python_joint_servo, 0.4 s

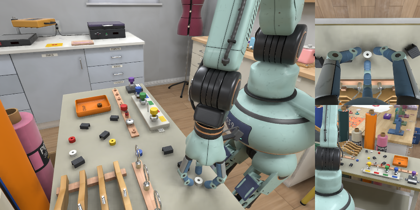R joints -31 28 125 -12 21 -25, 319 206 20, 0 0 -100, 40 91 0, 32, tips 0 -24 147, 20 12 147, -21 12 147. Torso joints 271. Base. Camera 507 478 412, -23 -84 -50, -96 26 1
arm.servo_j([-0.537, 0.483, 2.175, -0.202, 0.365, -0.432])
arm.gripper.move(0.032)
arm.move_thumb(0.000, -0.024, 0.147)
arm.move_index(0.020, 0.012, 0.147)
arm.move_middle(-0.021, 0.012, 0.147)
torso.move(0.271)
base.move(0.000, 0.000, 0.000)

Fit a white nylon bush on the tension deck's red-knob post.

arm.servo_j([-0.535, 0.501, 2.173, -0.212, 0.348, -0.425])
arm.gripper.move(0.016)
arm.move_thumb(0.000, -0.015, 0.147)
arm.move_index(0.013, 0.008, 0.147)
arm.move_middle(-0.014, 0.008, 0.147)
